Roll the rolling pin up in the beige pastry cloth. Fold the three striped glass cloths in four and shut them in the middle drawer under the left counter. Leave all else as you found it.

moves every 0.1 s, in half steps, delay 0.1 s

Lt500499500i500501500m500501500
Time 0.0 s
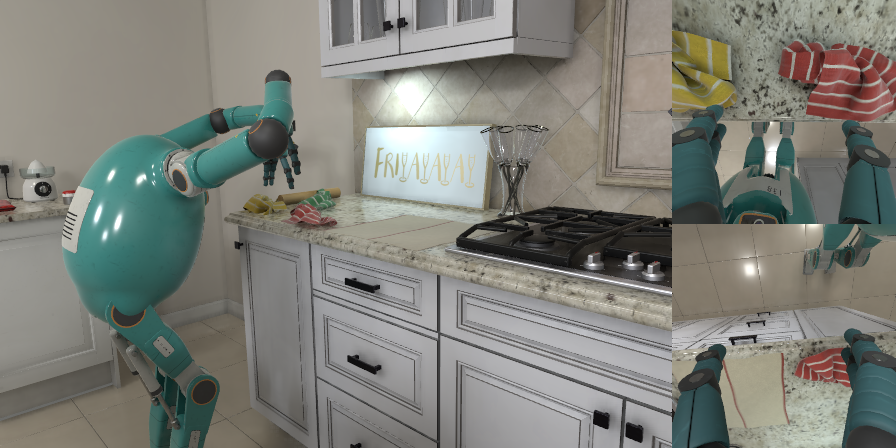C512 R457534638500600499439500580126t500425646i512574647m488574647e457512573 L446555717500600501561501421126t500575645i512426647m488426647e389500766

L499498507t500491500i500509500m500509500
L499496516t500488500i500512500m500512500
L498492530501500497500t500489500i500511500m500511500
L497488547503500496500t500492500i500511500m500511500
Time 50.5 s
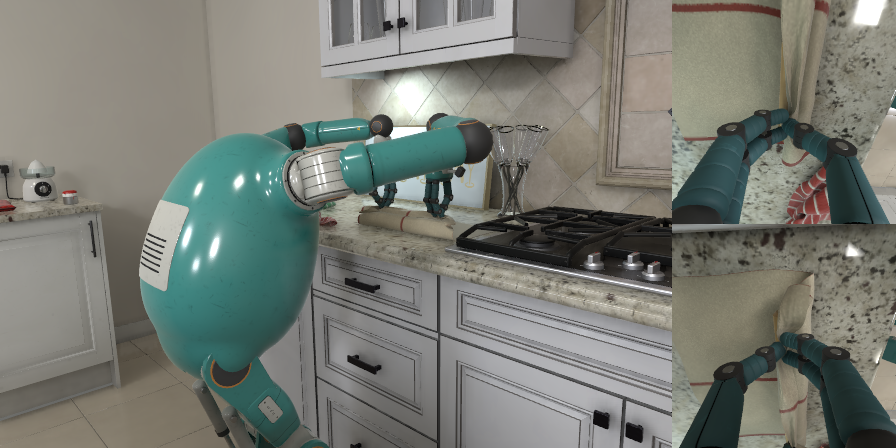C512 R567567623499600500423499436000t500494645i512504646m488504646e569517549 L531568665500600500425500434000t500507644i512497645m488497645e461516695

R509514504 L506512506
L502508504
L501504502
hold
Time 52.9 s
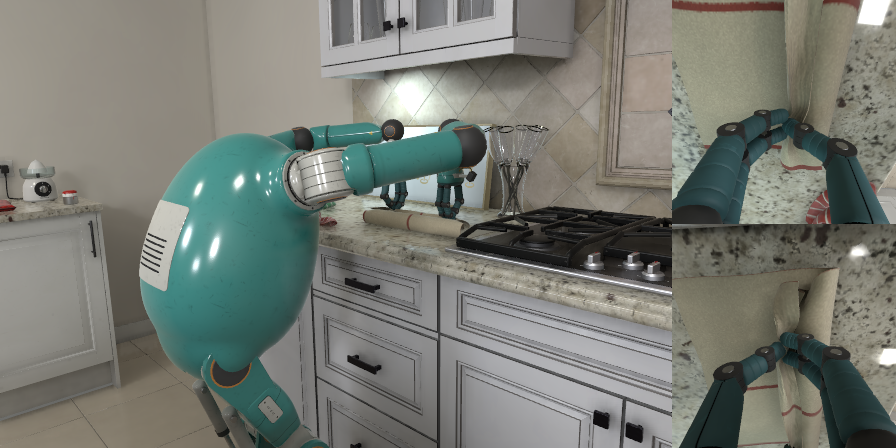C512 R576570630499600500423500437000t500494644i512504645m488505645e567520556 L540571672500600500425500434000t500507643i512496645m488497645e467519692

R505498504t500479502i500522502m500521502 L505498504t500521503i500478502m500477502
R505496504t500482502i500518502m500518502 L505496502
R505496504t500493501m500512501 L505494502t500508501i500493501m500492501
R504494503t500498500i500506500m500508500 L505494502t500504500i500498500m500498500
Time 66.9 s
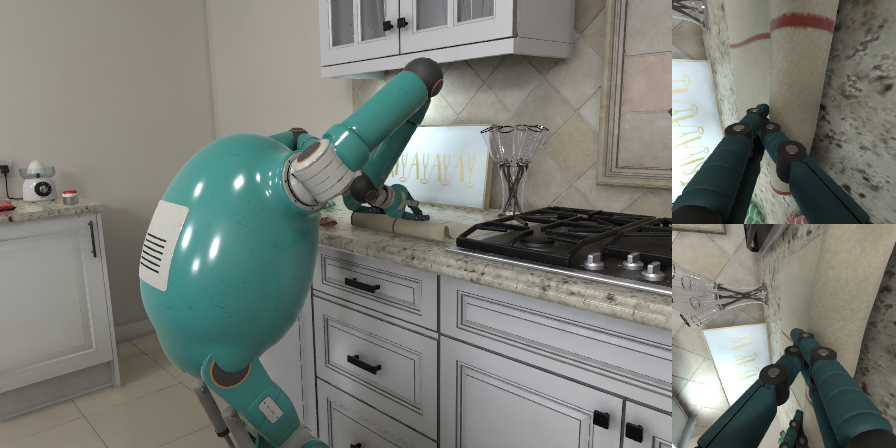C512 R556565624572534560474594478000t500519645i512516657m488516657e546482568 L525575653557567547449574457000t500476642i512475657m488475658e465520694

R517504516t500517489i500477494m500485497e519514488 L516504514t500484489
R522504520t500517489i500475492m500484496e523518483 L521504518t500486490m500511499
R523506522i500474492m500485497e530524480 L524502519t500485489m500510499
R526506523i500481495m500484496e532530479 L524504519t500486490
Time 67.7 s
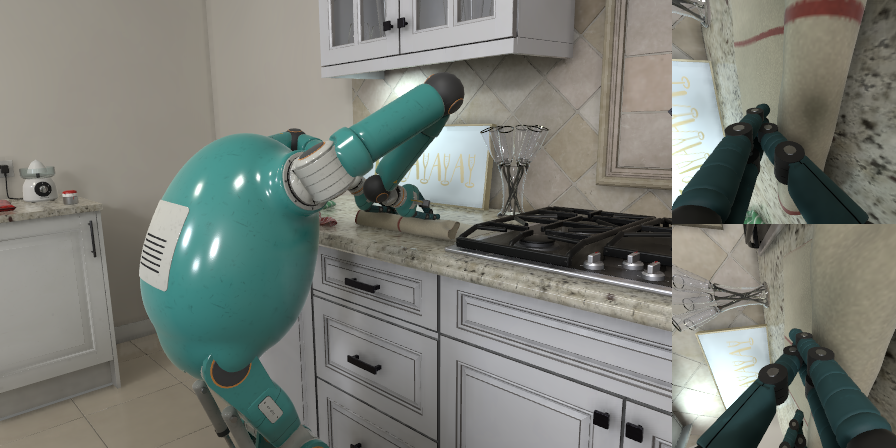C512 R565567631572535560473594477000t500518645i512514656m488516657e556491561 L534577660557567548449574457000t500475642i512475657m488475658e462520695

R525504521m500484496e503506501 L522504520
R524506519i500476492m500481495e503506501 L524504519
R521506518i500475492m500480494e502506504 L524504519
R517506516i500474491m500479494e502506504 L517502516
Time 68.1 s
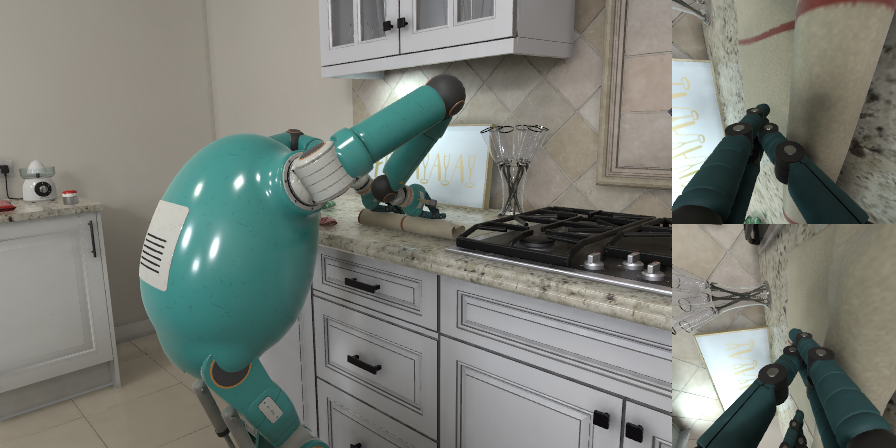C512 R569567635572535560473594477000t500518645i512514656m488515657e556492561 L538577664557567548449574457000t500475642i512475657m488475658e461521696

R513506511m500479493e504508503 L513502511t500485489
R508504507i500474491m500478493e502508504 L508502507t500483487
R504504503i500474491m500478493e500504504 L504502503t500481485
Ri500473491m500478493e498502505 Lt500480484
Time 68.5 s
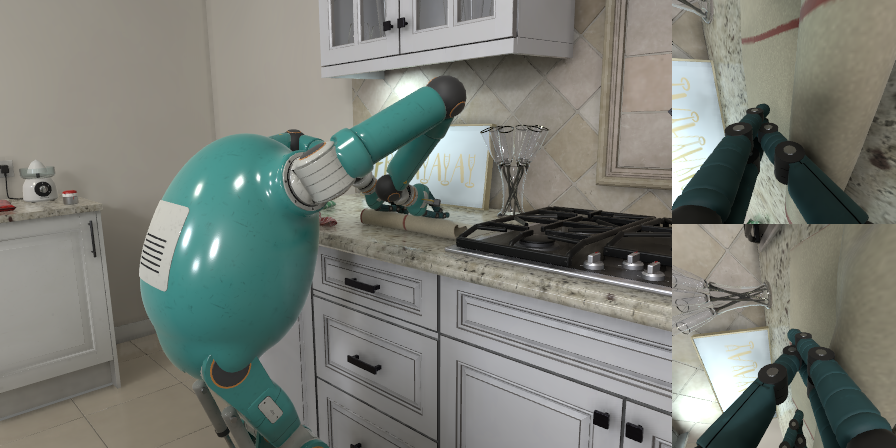C512 R573567638572535560473594477000t500517646i512512656m488513656e557493561 L541577667557567548449574457000t500475641i512475657m488475658e461521696

Rm500477492 Lt500478482
Ri500472490 Lt500476480
Ri500477493m500476492 Lt500476478m500511499
Ri500491498 Lt500481484m500512499
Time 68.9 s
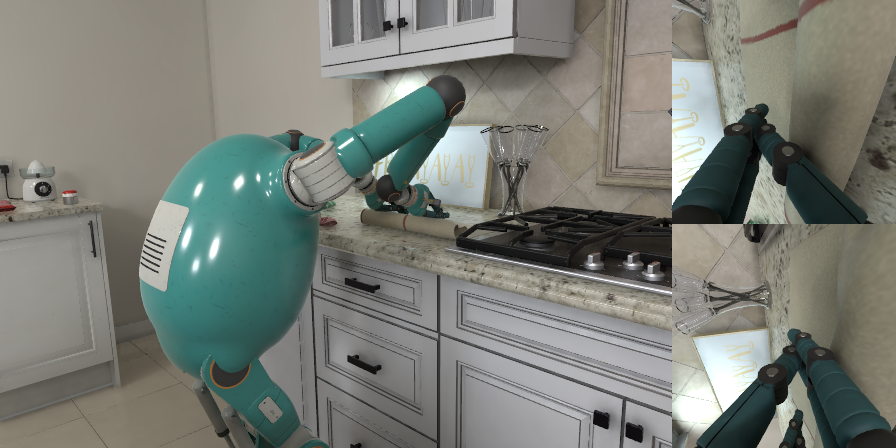C512 R573567638572535560473594477000t500517646i512512656m488512656e557492561 L541578667557567547449574457000t500473640i512474658m488473658e461521696

Ri500495499m500476492 Lt500487491
Ri500496499 Lt500487490
Rm500474491 Lt500484488
R501504502i500493499 L503502501t500482486
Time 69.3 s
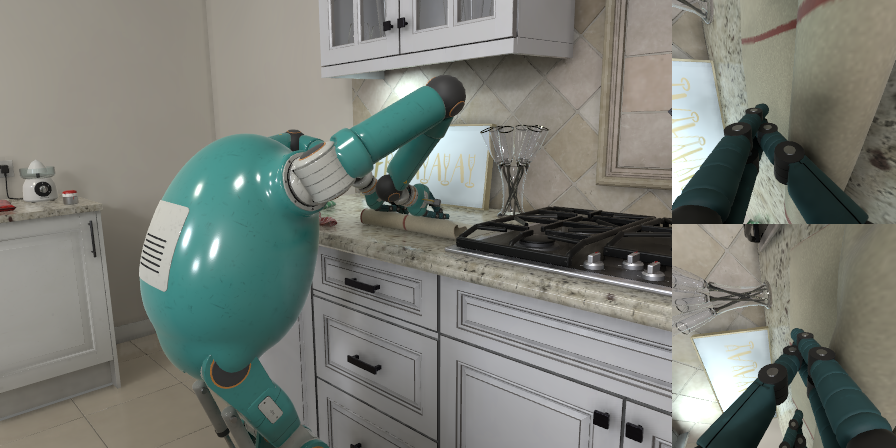C512 R573567638572535560473594477000t500518645i512516657m488513656e557492561 L541577667557567547449574457000t500474641i512474657m488474658e461521696

R505504504i500492498m500473491 L507502505t500480484m500510499
R511506508i500491498 L512502510t500484487m500512499
R519506515i500487497m500472490 L517502516t500482486
R522506520i500489497m500471490 L522502520t500481484m500511499
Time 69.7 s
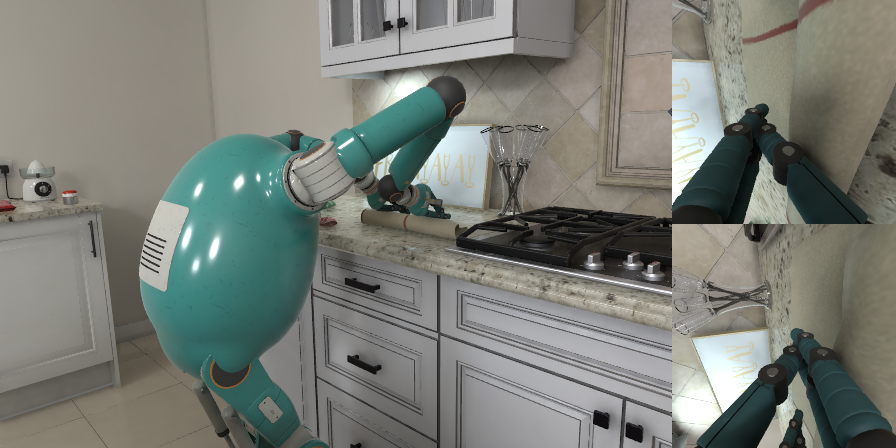C512 R574567639572535560473594477000t500518645i512516657m488513656e557493561 L543578668557567547449574457000t500474641i512474657m488474658e461521696

R526506523i500488497 L526504523t500479482
R526506523i500487497m500470489e500506509 L527504522t500478480m500511499
R525506521i500488497m500488497e500506509 L527504522t500476478
R525504521i500487497m500494499e511520499 L526504523t500475476
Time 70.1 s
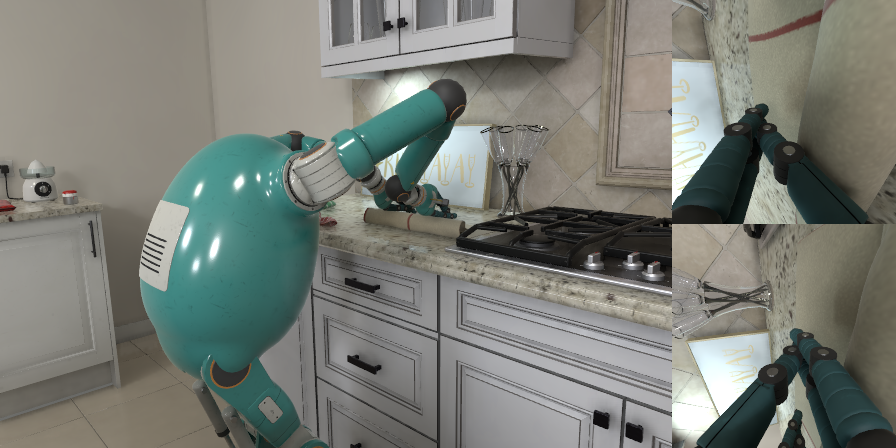C512 R579568643572536560473593477000t500518645i512515656m488512656e557494562 L548578672557567547449574457000t500473640i512474658m488473658e462522696

R525502521i500486497m500496499e517530493 L525504521t500473474
R525502521m500494499 L524504519t500472472
R520500517i500484496m500491498 L520502517t500471471
R513502511i500491498m500494499 L513502511t500470469
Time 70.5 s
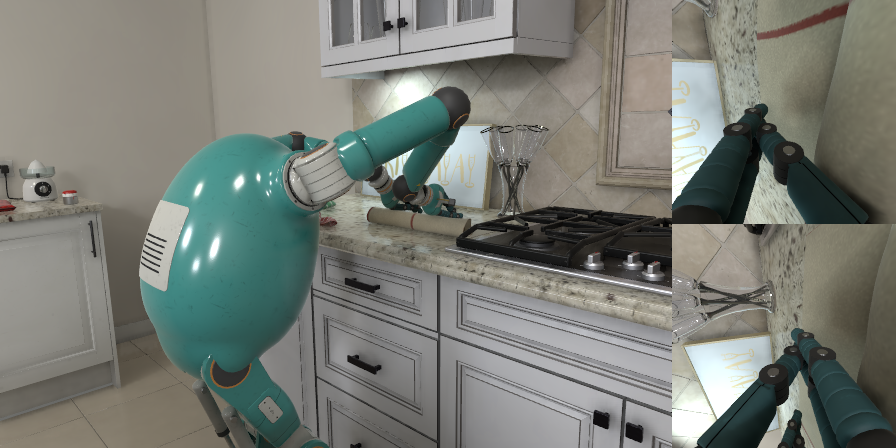C512 R585569648572535560473594477000t500519645i512516657m488517657e559499562 L554579677557567547448574457000t500473640i512473658m488473658e463523695

R506500506i500493499m500494499 Lt500469467m500513499
Ri500495499 L501500502t500469466
Ri500494499m500494499 Lt500480482m500513499
Rm500494499 Lt500488490
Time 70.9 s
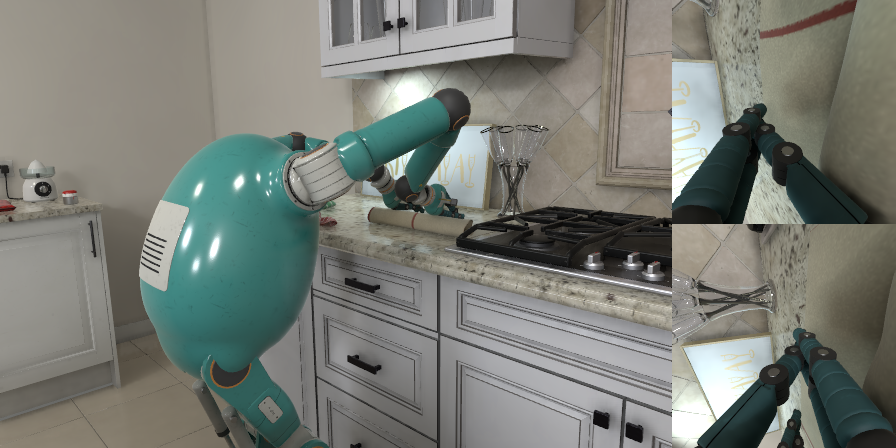C512 R586569649572535560473594477000t500520644i512519657m488518657e560499562 L555579678557567547448574457000t500471639i512472658m488472658e463523695

Ri500494499m500494499 L500498500t500490492
Ri500494499m500494499 L498490496
Ri500494499 L495480496t500486490m500512499
Ri500494499m500494499 L490478489t500488491m500510499
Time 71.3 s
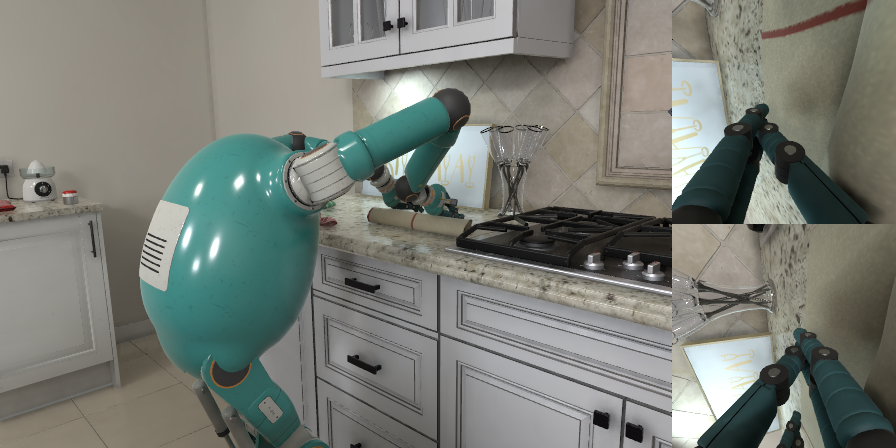C512 R586569649572535560473594477000t500520644i512519657m488519657e560499562 L555578678557567548449574457000t500474641i512474658m488475658e463523695

L483480484
L473484478t500489492
Ri500494499m500494499 L465486473t500488491m500511499
L464490470m500511499
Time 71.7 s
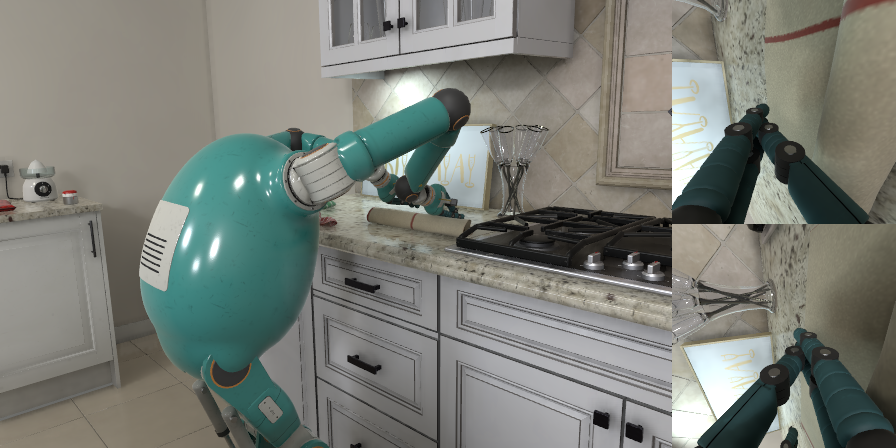C512 R586569649572535560473594477000t500521644i512519657m488519657e560499562 L550573674557567548449574457000t500475641i512475657m488475658e461520696

L463494468
L467500472
L474506476
L480514483
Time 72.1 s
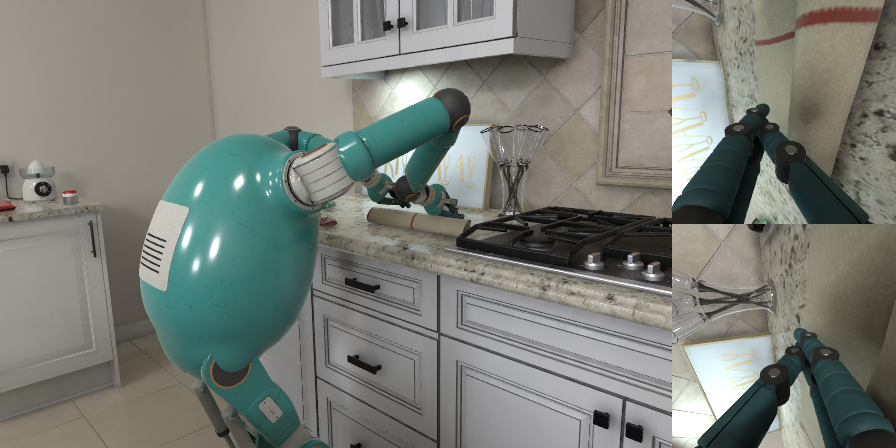C512 R586569649572535560473594478000t500521644i512519657m488519657e560499562 L542572668557567548449574457000t500475641i512475657m488476658e460518696

R500498500 L488518490
R499490498 L495510496
R495482496
R488478490 L499500498
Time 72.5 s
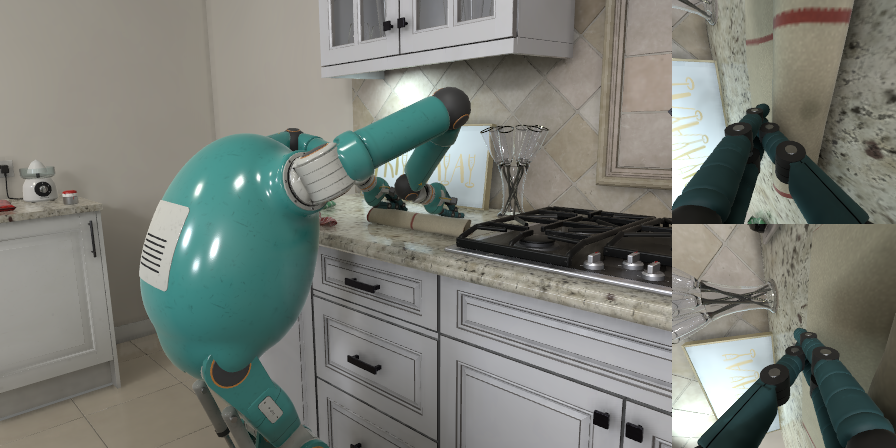C512 R586567649572535560473594477000t500521644i512519657m488519657e559499561 L540575666557567548449574457000t500475641i512475657m488476658e461520696

R482480483e495478487
R474482477e493478490
R468488474e494480489
R464492471m500494499
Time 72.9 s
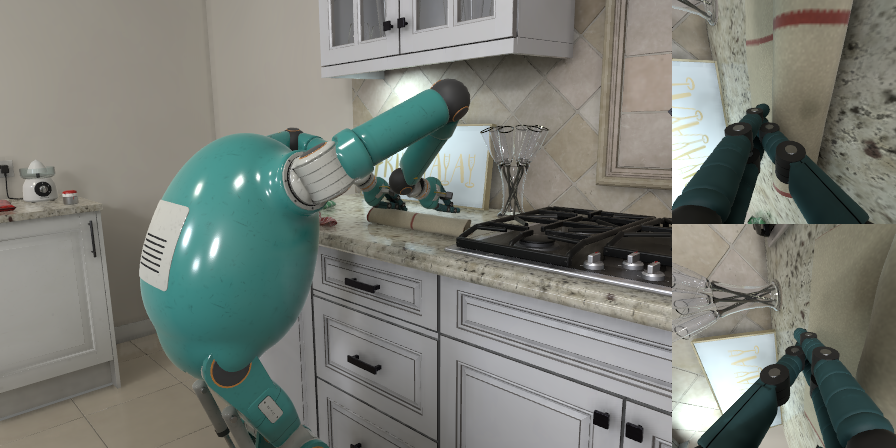C512 R581563645572535560473594478000t500521644i512519657m488519657e558495559 L540575666557567548449574457000t500475641i512475657m488476658e461520696

R465494469
R467496472
R472502476e497496499
R480510483e498500505
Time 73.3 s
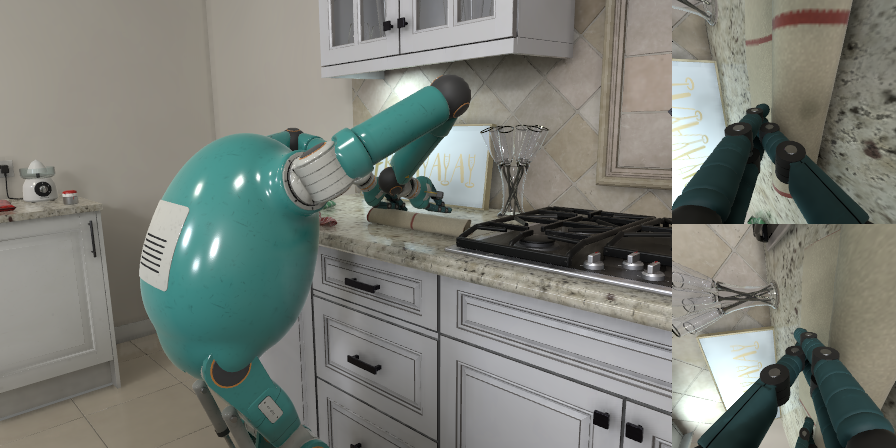C512 R574562639572535560473594477000t500521644i512520657m488519657e558493556 L540575666557567548449574457000t500475641i512475657m488476658e461520696

R487514489e500510509
R493510495e501506506
R499506498e501502502
Ri500493499m500494499
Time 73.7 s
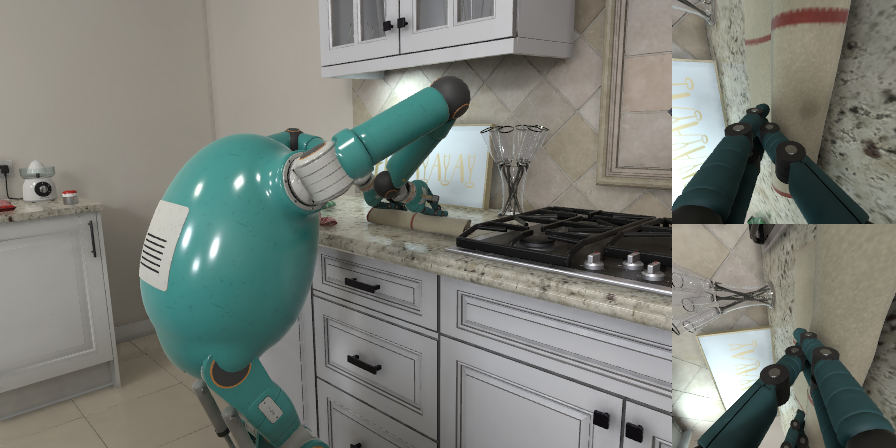C512 R571564637572535560473594477000t500521644i512519657m488519657e558493557 L540575666557567548449574457000t500475641i512475657m488476658e461520696

Ri500492499
Ri500491498m500492499
R501502502i500489498m500491499 L501500502
R505502504i500488498m500490498 L505502504
R512502510i500487498m500488498 L512502510
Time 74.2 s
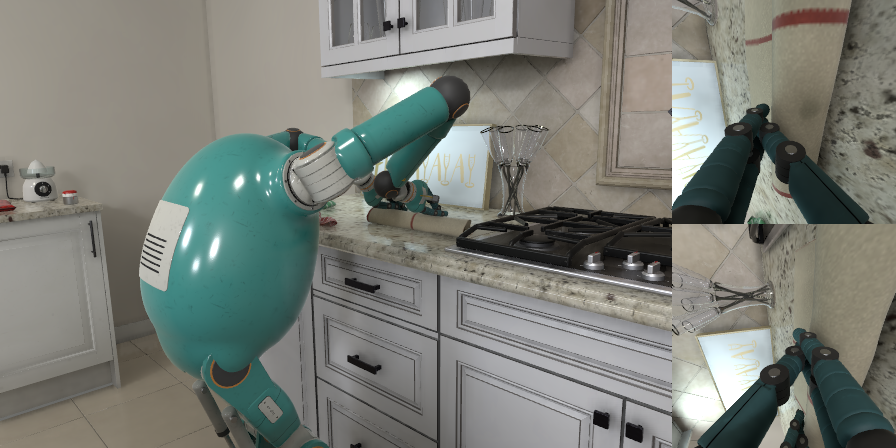C512 R571564637572535560473594477000t500521644i512518657m488519657e558493558 L540575666557567547449574457000t500475641i512475657m488476658e461520696

R520504517i500486497m500487498 L519502515
R525504521i500484497m500486497 L525504521
R529504525i500489498m500481496e498506510 L529504525
R533506528m500488497e500506509 L533504528
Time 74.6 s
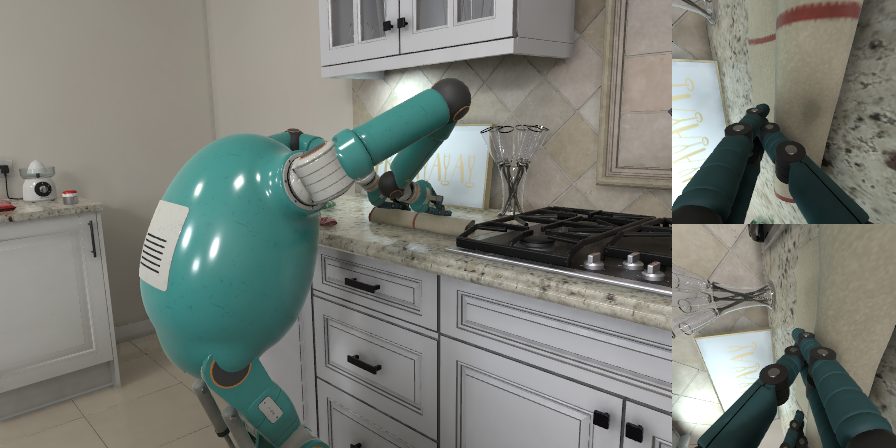C512 R575565640572535560473594477000t500520644i512517657m488518657e559495558 L544575669557567548449574457000t500475641i512475657m488476658e461520696

R533504528i500493499m500491498e502510508 L533504528
R533504528i500494499m500492498e502510508 L533504528
R533506528i500494499m500495499e499508512 L534504530
R533506528i500494499m500495499 L534504530
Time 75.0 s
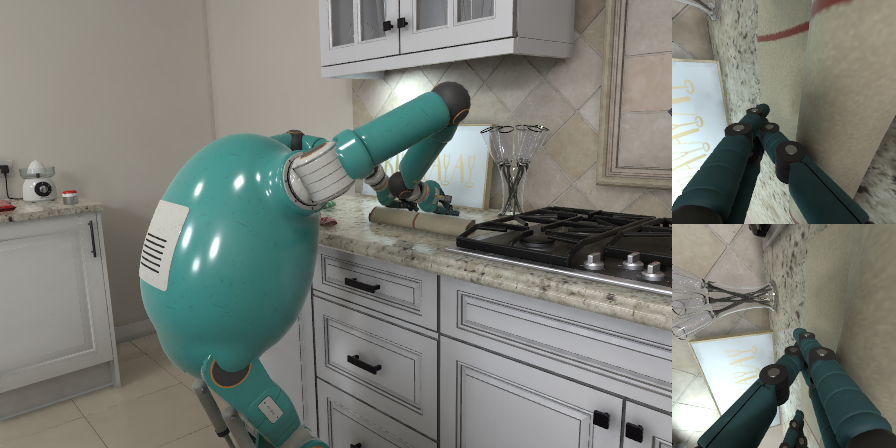C512 R583566646572535560473594478000t500520644i512519657m488518657e559496560 L551576675557567548449574457000t500475641i512475657m488476658e462521696

R533504528i500494499m500496499 L533504528
R533506528i500494499 L533504528
R533506528i500494499 L533504528
R534506530i500494499e499512516 L534504530
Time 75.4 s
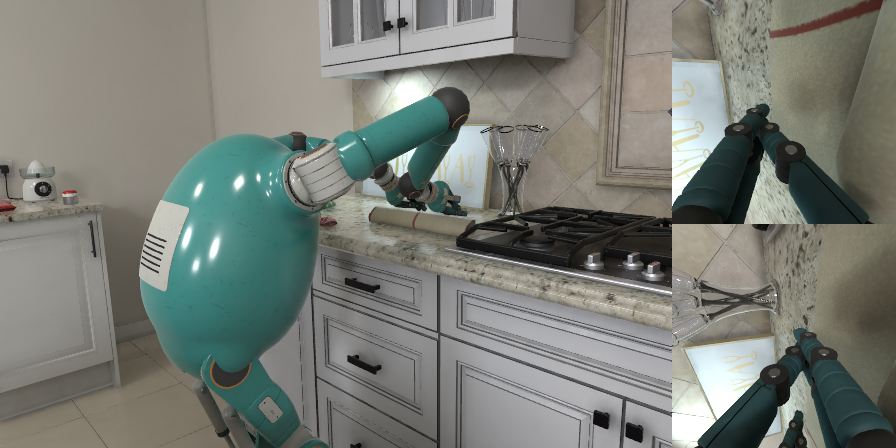C512 R590567652572535560473594478000t500521644i512520657m488519657e559499563 L559577681557567548448574457000t500475641i512475657m488476658e464523695

R533504528e497508520 L534504530
R532504526m500494499 L533504528
R531506524 L529504525
R526504523 L526502520
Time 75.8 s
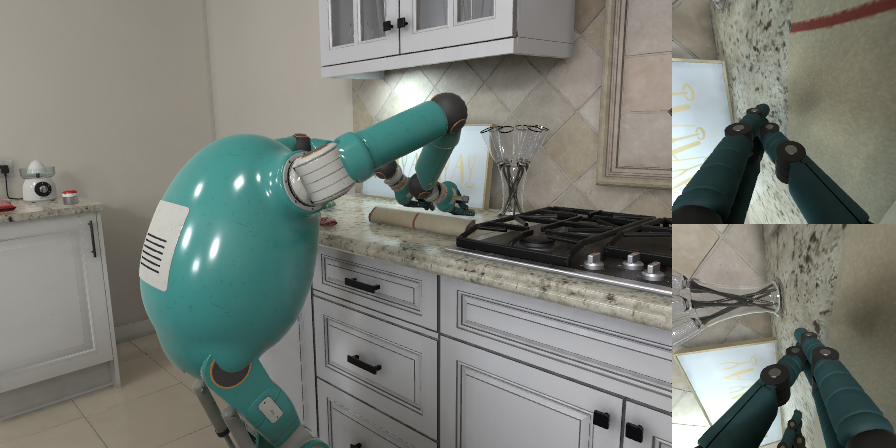C512 R596568658572535560473594478000t500521644i512520657m488519657e559502566 L565578687557567548448574457000t500475641i512475657m488476658e467525693

R517504516 L519502515
R512502510 L512502510
R505500504
hold
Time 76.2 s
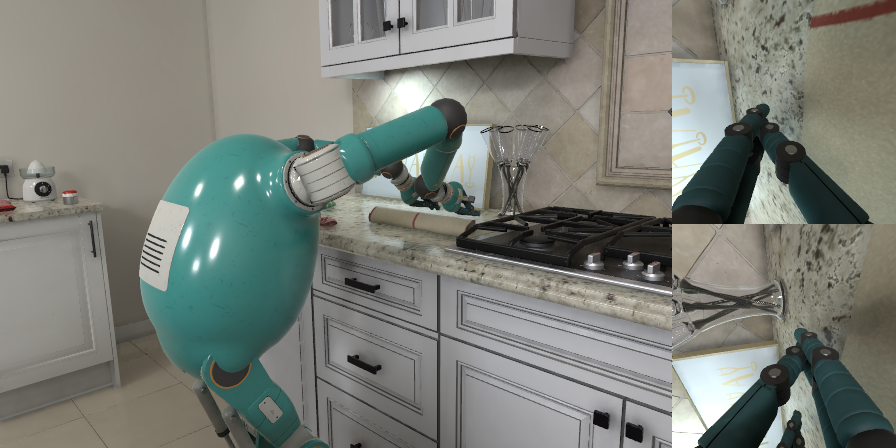C512 R602568662572535560473594478000t500521644i512520657m488519657e559505568 L571579691557567548448574457000t500475641i512475657m488476658e469526692

L500500500
hold
R499498498 L498498501502500499500
R495492496501500497500 L494492497503500496500
R488486490504500495500 L488486490503500494500
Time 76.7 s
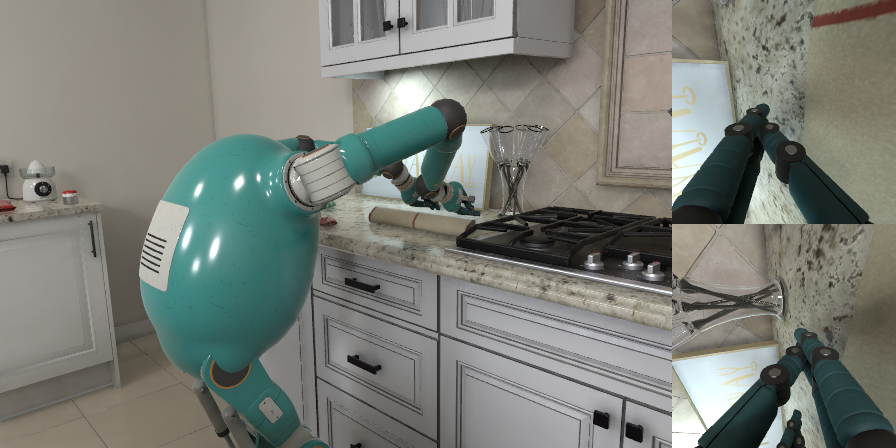C512 R602568662572535560473594478000t500521643i512520657m488519657e559505568 L571579691557567548449574457000t500475641i512475657m488476658e469526692

R480476483506500494500e501486488 L483476484507500492500
R474470477507500492500e498478488 L475470479511500487500
R469472476509500491500e497478490 L472472476513500486500
R465484476509500491500e465450523 L469480476511500487500
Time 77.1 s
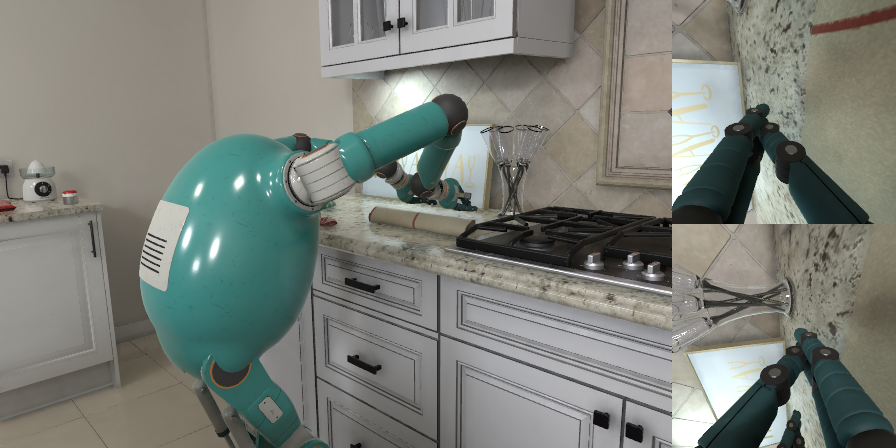C512 R598563659573529562478596481000t500521643i512520657m488519657e559502565 L567574688562560551454580461000t500475641i512475657m488476658e466524694

R465490473505500493500e437426547 L467488472509500491500e489492506
R463492468502500495500e441436538 L462496470504500495500
R460492462e465460514 L459494465503500496500
R457500457500502500500 L453504459
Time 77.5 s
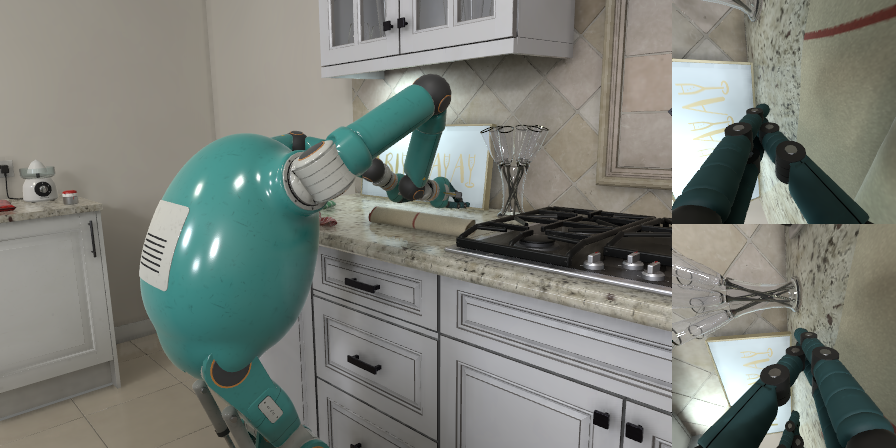C512 R590560653574522563484598486000t500521643i512520657m488519657e549489571 L560570682566552555460586467000t500475641i512475657m488476658e463522695

R455498458 L453502459
R453494462e509494479 L453498459
R456498464e513502482 L455500463
R462500466e512504485 L462502466
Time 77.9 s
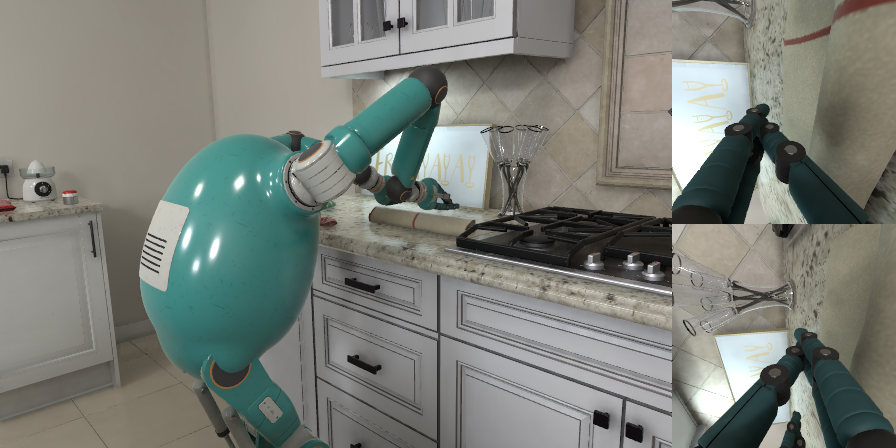C512 R581560645575522563484598486000t500521643i512520657m488519657e549486569 L551570674566551555461586467000t500475641i512475657m488476658e461522696

R468508474e501504502 L470510473
R475520479e488498520 L476520481
R482522487e480498531 L485524488
R489524492e479500534 L492524493
